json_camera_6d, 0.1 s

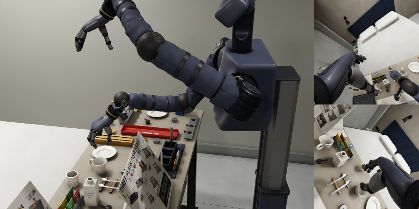R -246 175 1826, 0 88 47, -94 15 -29, 40, tips 15 19 125, 24 74 126, 6 74 125, -10 40 66, -21 39 59. L -238 -222 1588, 2 90 45, 100 0 -5, 96, tips 15 12 123, 21 -106 124, 4 -106 125, -13 -107 122, -28 -104 102. Base. Camera 1183, -2 -89 -45
{"right": {"position": [-0.246, 0.175, 1.826], "rotation": [0.327, 0.444, -0.834, -0.945, 0.150, -0.291], "gripper": 0.040, "thumb": [0.015, 0.019, 0.125], "index": [0.024, 0.074, 0.126], "middle": [0.006, 0.074, 0.125], "ring": [-0.010, 0.040, 0.066], "little": [-0.021, 0.039, 0.059]}, "left": {"position": [-0.238, -0.222, 1.588], "rotation": [0.046, -0.446, 0.894, 0.999, 0.003, -0.050], "gripper": 0.096, "thumb": [0.015, 0.012, 0.123], "index": [0.021, -0.106, 0.124], "middle": [0.004, -0.106, 0.125], "ring": [-0.013, -0.107, 0.122], "little": [-0.028, -0.104, 0.102]}, "base": [0.000, 0.000, 0.000]}

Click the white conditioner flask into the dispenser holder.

{"right": {"position": [-0.273, 0.210, 1.784], "rotation": [0.460, 0.404, -0.791, -0.888, 0.209, -0.409], "gripper": 0.040, "thumb": [0.015, 0.020, 0.125], "index": [0.024, 0.074, 0.125], "middle": [0.006, 0.074, 0.125], "ring": [-0.010, 0.040, 0.066], "little": [-0.022, 0.039, 0.060]}, "left": {"position": [-0.238, -0.222, 1.588], "rotation": [0.046, -0.446, 0.894, 0.999, 0.003, -0.050], "gripper": 0.096, "thumb": [0.015, 0.012, 0.123], "index": [0.021, -0.106, 0.124], "middle": [0.004, -0.106, 0.125], "ring": [-0.013, -0.107, 0.122], "little": [-0.028, -0.104, 0.102]}, "base": [0.000, 0.000, 0.000]}
